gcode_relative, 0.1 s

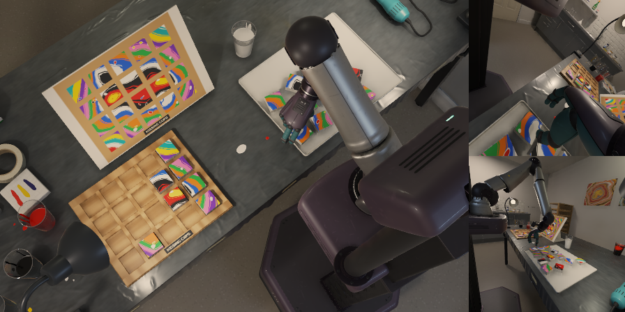R 340 22 65, 0 0 -100, -41 91 0, 56, tips 13 15 124, 21 86 125, 5 86 125, -10 43 56, -22 42 51. Base. Camera -64 463 1448, 29 -17 -94, -51 -86 0

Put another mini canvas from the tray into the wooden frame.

G91 G1 X0.0 Y-3.3 Z-2.4 A-0.1 B-0.2 C-2.4 S55.6
